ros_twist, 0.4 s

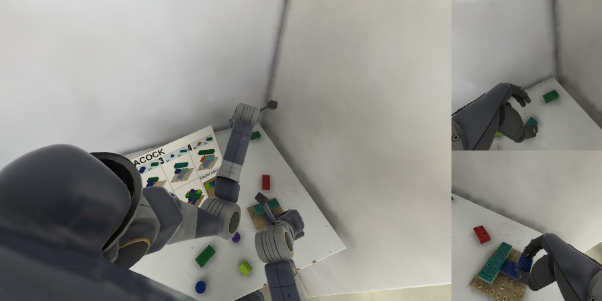R 386 11 71, 20 28 -94, 81 -58 0, 26, tips 15 25 124, 23 66 125, 6 66 125, -10 42 56, -22 42 51. L 628 275 156, 23 -17 -96, -61 -80 -1, 46, tips 15 -16 124, 24 -77 125, 7 -77 125, -10 -40 66, -21 -39 59. Base. Head 33 50. Camera 99 42 711, 54 35 -77, 54 -84 0

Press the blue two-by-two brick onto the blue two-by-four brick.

right_twist: {linear: {x: -0.001, y: 0.002, z: -0.037}, angular: {x: 0.01, y: 0.00, z: -0.04}}
right_gripper: {position: 0.012}
right_thumb: {thumb_x: 0.000, thumb_y: 0.000, thumb_z: 0.000}
right_index: {index_x: 0.000, index_y: 0.000, index_z: 0.000}
right_middle: {middle_x: 0.000, middle_y: 0.000, middle_z: 0.000}
right_ring: {ring_x: 0.000, ring_y: 0.000, ring_z: 0.000}
right_little: {little_x: 0.000, little_y: 0.000, little_z: 0.000}
left_twist: {linear: {x: 0.000, y: 0.000, z: 0.000}, angular: {x: 0.00, y: 0.00, z: 0.00}}
left_gripper: {position: 0.046}
left_thumb: {thumb_x: 0.000, thumb_y: 0.000, thumb_z: 0.000}
left_index: {index_x: 0.000, index_y: 0.000, index_z: 0.000}
left_middle: {middle_x: 0.000, middle_y: 0.000, middle_z: 0.000}
left_ring: {ring_x: 0.000, ring_y: 0.000, ring_z: 0.000}
left_little: {little_x: 0.000, little_y: 0.000, little_z: 0.000}
cmd_vel: {linear: {x: 0.000, y: 0.000}, angular: {z: 0.000}}
head: {pan: 0.00, tilt: 0.00}
